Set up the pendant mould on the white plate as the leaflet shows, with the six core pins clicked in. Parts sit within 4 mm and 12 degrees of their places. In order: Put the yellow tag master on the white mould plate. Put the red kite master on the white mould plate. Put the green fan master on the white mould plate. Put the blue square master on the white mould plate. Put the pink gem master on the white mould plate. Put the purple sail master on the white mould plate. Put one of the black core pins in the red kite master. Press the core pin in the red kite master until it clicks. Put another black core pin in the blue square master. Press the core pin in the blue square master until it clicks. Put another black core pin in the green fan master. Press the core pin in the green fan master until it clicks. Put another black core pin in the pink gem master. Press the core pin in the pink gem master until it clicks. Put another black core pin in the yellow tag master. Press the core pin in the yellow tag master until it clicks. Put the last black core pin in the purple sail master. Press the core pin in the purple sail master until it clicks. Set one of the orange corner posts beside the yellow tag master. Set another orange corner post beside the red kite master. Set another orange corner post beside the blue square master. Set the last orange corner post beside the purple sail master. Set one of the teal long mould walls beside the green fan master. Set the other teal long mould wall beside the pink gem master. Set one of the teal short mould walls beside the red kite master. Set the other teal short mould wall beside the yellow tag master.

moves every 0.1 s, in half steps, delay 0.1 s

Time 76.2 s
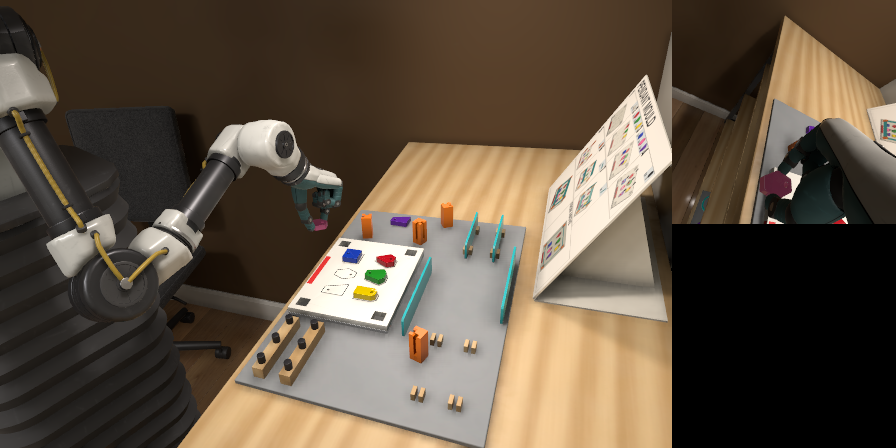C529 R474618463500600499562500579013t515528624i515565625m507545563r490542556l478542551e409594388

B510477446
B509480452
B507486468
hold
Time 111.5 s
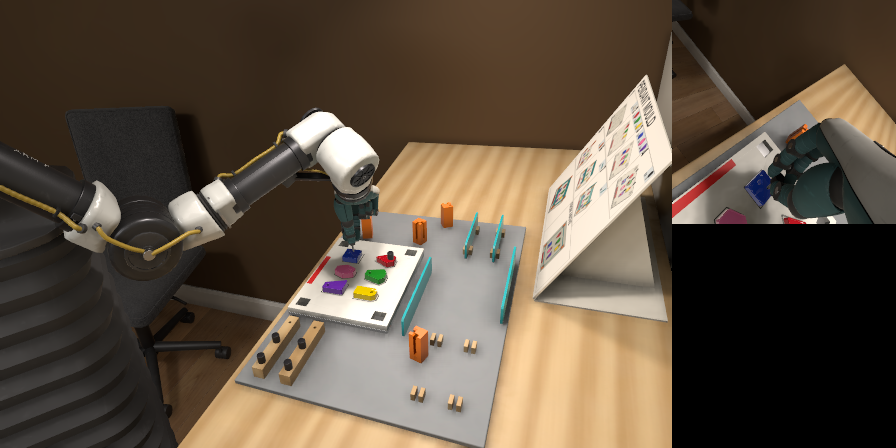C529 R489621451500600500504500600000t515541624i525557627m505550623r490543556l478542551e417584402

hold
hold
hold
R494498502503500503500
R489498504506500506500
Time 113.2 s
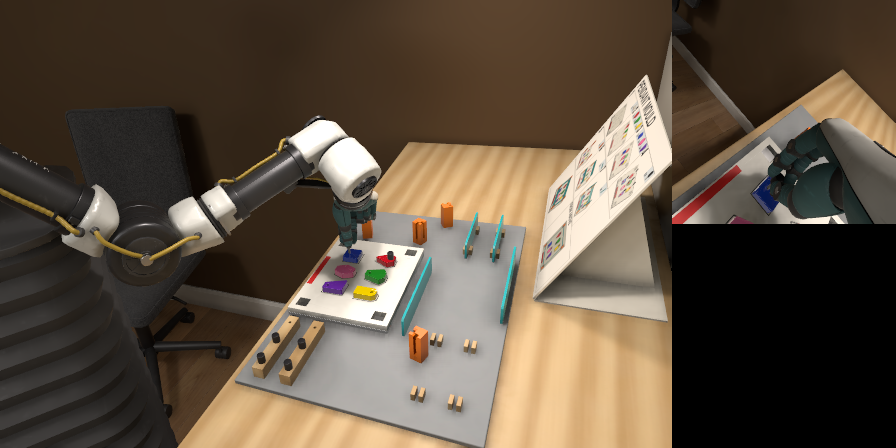C529 R487623452495600505505495600000t515541624i525557627m505550623r490543556l478542551e417585400

hold
hold
R497502499
R497508499
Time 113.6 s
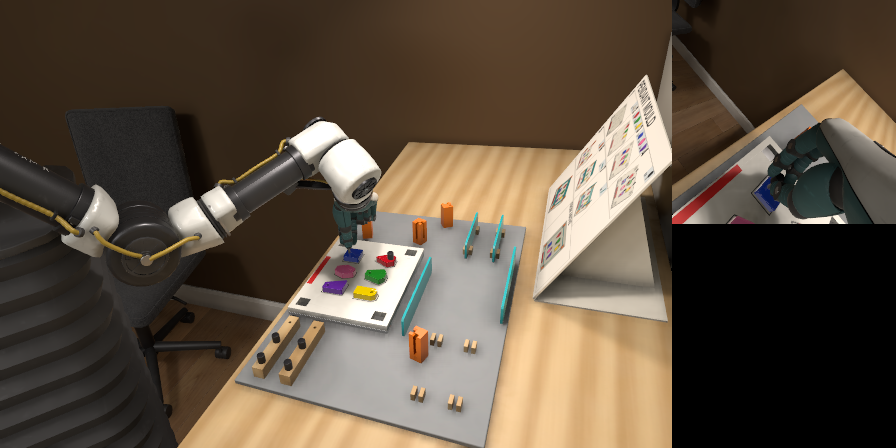C529 R487624452495600505505495600000t515542624i525557627m505550623r490543556l478542551e417585400

R496514501
R496518501
hold
hold
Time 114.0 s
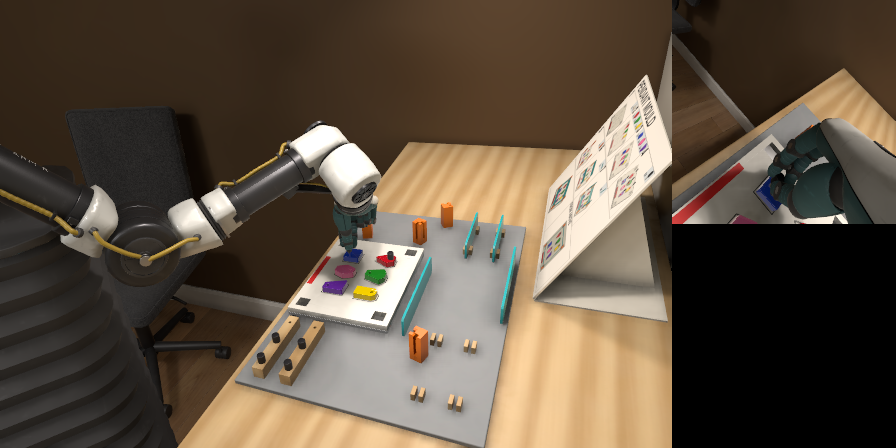C529 R487626452496600506505495600000t515542624i525557627m505550623r490543556l478542551e417585400

R497502499
R497496499
hold
R496496501
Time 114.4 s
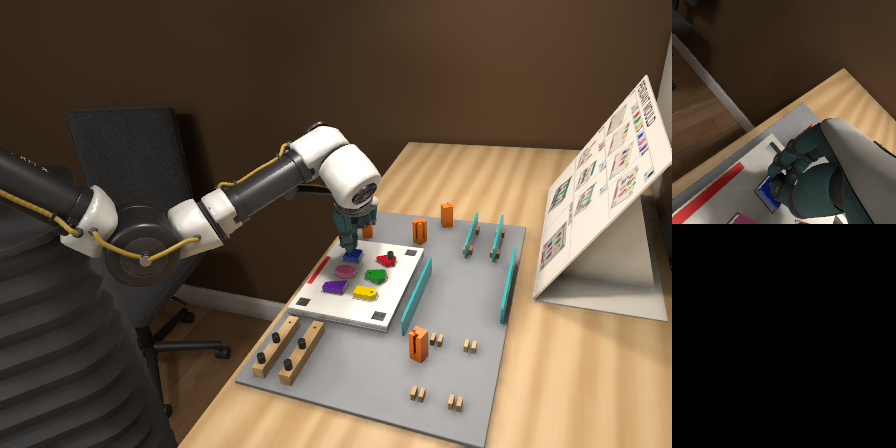C529 R487625452496600506505495600000t515542624i525557627m505550623r490543556l478542551e417585399

hold
Rt501510496i497490496m501500500
hold
Rt501508497i497491497m500501500r500499501
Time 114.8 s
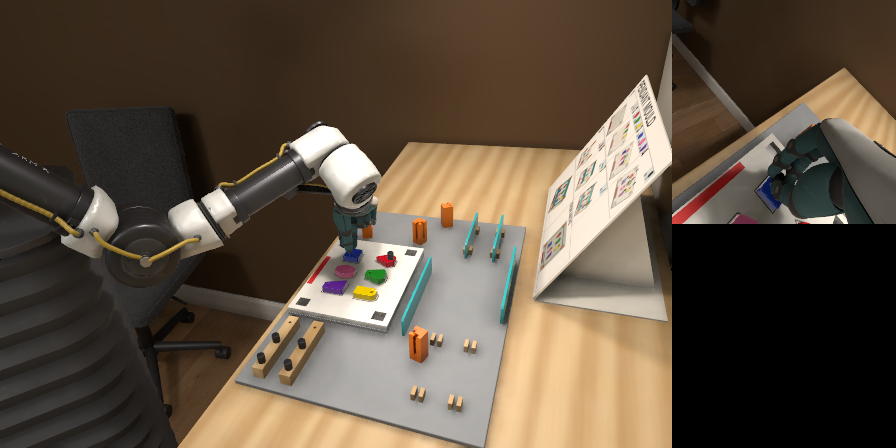C529 R487625452495600505505495600000t515542624i525558627m506550623r490543556l478542551e417585399

Rt500500499i498497498m500506501r500498503l500500502
Rt500491501i498503499m500511503r500499505l501497505
Rt500488501i499505499m501513503r500498506l501497507
Rt500488501i499504499m501514503r500499504
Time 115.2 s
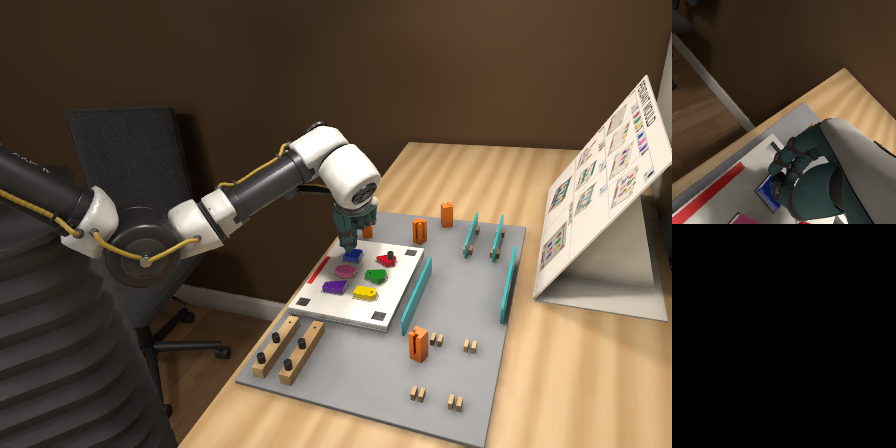C529 R487626452495600505505495600001t515541623i525560626m505553622r490542558l478541553e417585400

Rt500494500i498502498m501513503l500500504
Ri499501499m501505501r500500502l500500502
R498496501i499500500m500499500
Ri500499501r500500502
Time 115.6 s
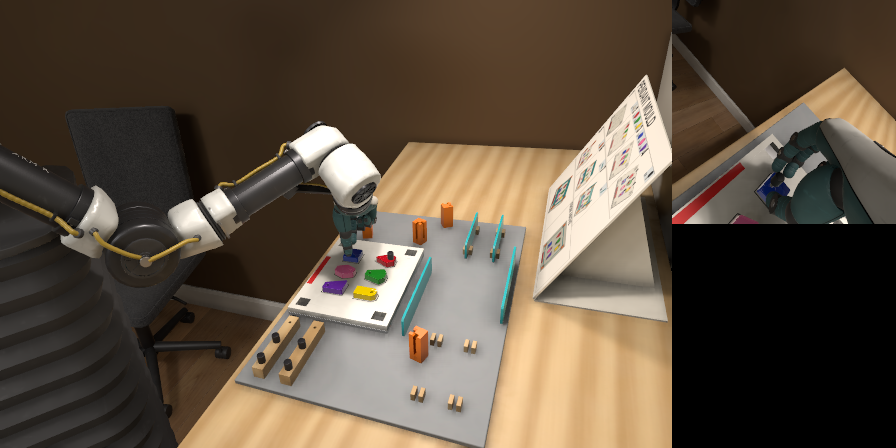C529 R487625452495600505505495600021t515530624i524565625m507567626r490541563l478539559e417585400

Rr500500502
Rm500499500
hold
hold
R498484501
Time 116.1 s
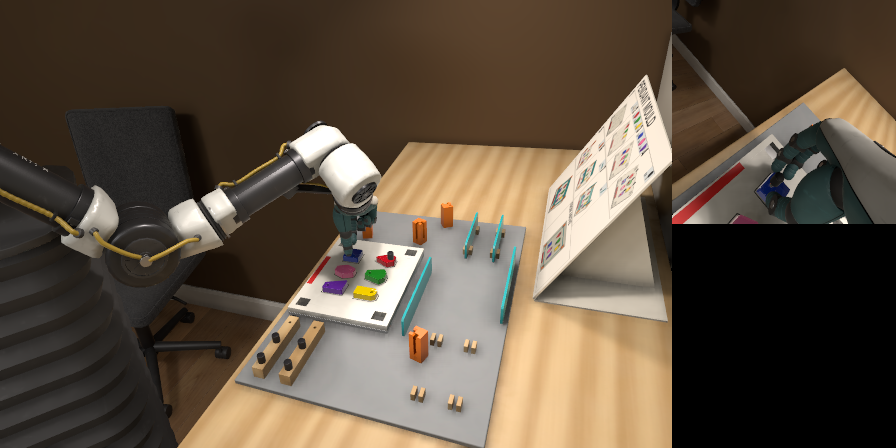C529 R487625452495600505505495600019t515530624i524564626m506564625r490541566l479539559e417585400

R498472501
R497470505497500499500
R498480511497500497500
R497488522494500496500
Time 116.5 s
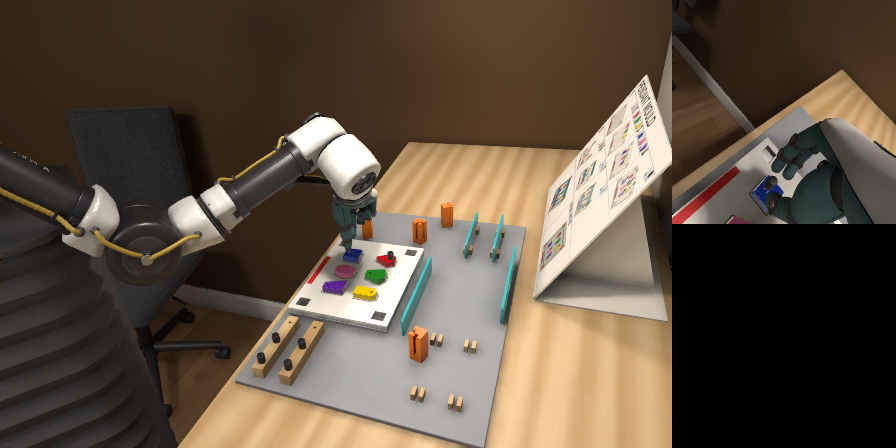C529 R487621452496600505505496600019t515530624i524564626m506564625r490541566l479539559e417585400

R497494528492500494500
R498500524492500494500
R497506516494500496500
R497508505
